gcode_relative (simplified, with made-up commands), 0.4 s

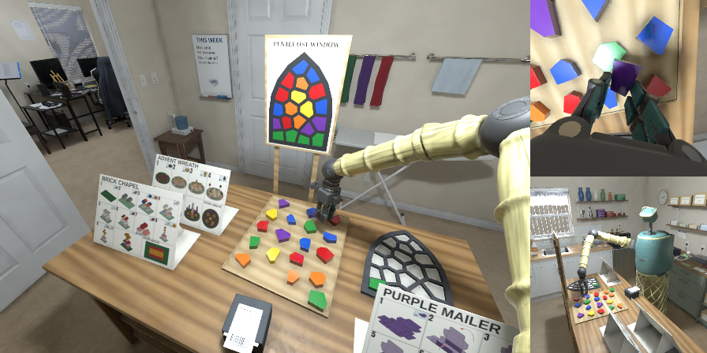R 832 -260 967, 0 0 -100, 56 -83 0, 33. Base. Head 0 33. Camera 139 -1 1626, 83 0 -55, 0 -100 0

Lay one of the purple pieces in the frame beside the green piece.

G91 G1 X-35.1 Y-31.7 Z-0.1 A-0.2 B-0.2 C31.4 S21.6
